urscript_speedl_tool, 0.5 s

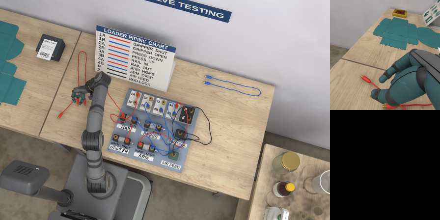R -413 1811 587, -24 82 -53, -91 1 42, 7, tips 13 26 105, 13 53 105, 5 37 63. Base. Camera 1957, 2 96 29, 100 -2 0

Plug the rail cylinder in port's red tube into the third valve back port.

speedl(in_tool([-0.095, 0.100, 0.142, -0.24, 0.53, 0.22]), a=5)
rq_move(233)
set_thumb([0.000, 0.000, 0.000])
set_index([0.000, 0.000, 0.000])
set_middle([0.000, 0.000, 0.000])
set_base([0.000, 0.000, 0.000])
